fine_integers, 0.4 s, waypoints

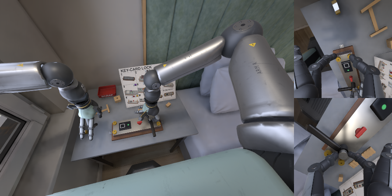R 417 -97 102, 0 0 -100, 71 70 0, 23, tips 0 -21 145, 23 101 131, 0 20 147, -23 101 131. L 433 202 163, 0 0 -100, 93 -36 0, 31, tips 0 25 145, 23 -102 129, 0 -24 146, -23 -102 129. Base. Camera 130 -15 657, 63 -13 -77, -20 -98 0
41744,-9665,10159,-12119,-28981,52,2258,0,-2067,14470,2303,10118,13052,0,1962,14666,-2303,10118,13052,43260,20161,16256,-25862,-17812,38,3132,0,2541,14510,2303,-10242,12924,0,-2360,14647,-2303,-10241,12926,0,0,0

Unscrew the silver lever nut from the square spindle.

41714,-9709,10205,-11257,-29416,32,283,0,1178,12658,2303,9537,13522,0,-2599,11619,-2303,9537,13521,43237,20149,16280,-25858,-17808,28,3085,0,2627,14514,2303,-10250,12918,0,-2425,14697,-2303,-10250,12918,-21,-6,-2
